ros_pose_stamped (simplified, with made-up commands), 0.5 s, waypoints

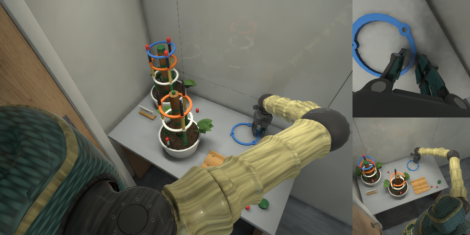R 835 -421 28, 0 0 -100, 35 -94 0, 34. Base. Camera 37 -346 1051, 56 30 -77, 37 -93 -10
pose: {position: {x: 0.8345, y: -0.4212, z: 0.0282}, orientation: {x: -0.984, y: -0.177, z: 0.001, w: 0.001}}
gripper: {position: 0.0338}
base: {forward: 0.0000, left: 0.0000, turn_left: 0.000}

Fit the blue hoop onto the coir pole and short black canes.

pose: {position: {x: 0.8340, y: -0.4211, z: 0.0191}, orientation: {x: -0.984, y: -0.177, z: 0.000, w: 0.000}}
